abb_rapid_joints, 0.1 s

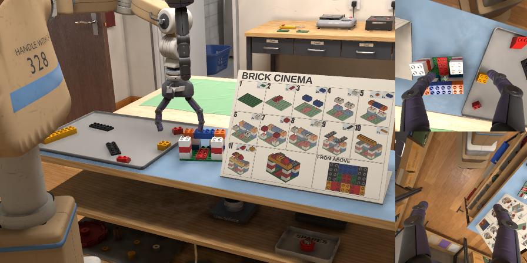R joints 137 14 -109 91 -84 45 71, 375 -163 410, 0 0 -100, 0 100 0, 126, tips 0 -74 146, 0 74 147. L joints 86 51 -105 102 -73 -6 126, 362 354 101, 0 0 -100, -97 24 0, 103, tips 0 60 146, 0 -59 147. Torso joints 635. Base. Camera 361 -989 594, 4 93 -36, 100 -6 -5
T_ROB_R: MoveAbsJ [136.6,13.8,-109.5,90.5,-84.0,44.6,71.2], vmax, fine, tool0;
T_ROB_R: g_MoveTo 126.1;
T_ROB_R: Set_thumb [0.0,-74.4,146.1];
T_ROB_R: Set_index [0.0,73.6,146.7];
T_ROB_L: MoveAbsJ [86.4,51.3,-104.7,101.9,-72.9,-5.9,126.2], vmax, fine, tool0;
T_ROB_L: g_MoveTo 102.9;
T_ROB_L: Set_thumb [0.0,60.3,146.1];
T_ROB_L: Set_index [0.0,-59.1,146.7];
Set_torso [635.0];
Set_base [0.0,0.0,0.0];

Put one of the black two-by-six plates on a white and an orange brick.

T_ROB_R: MoveAbsJ [136.4,13.9,-109.4,90.8,-83.9,44.3,71.4], vmax, fine, tool0;
T_ROB_L: MoveAbsJ [86.8,53.9,-106.3,105.4,-71.8,-6.9,128.3], vmax, fine, tool0;
T_ROB_L: g_MoveTo 88.0;
T_ROB_L: Set_thumb [0.0,55.4,146.1];
T_ROB_L: Set_index [0.0,-46.9,146.7];
Set_torso [636.3];
Set_base [0.1,0.0,0.0];
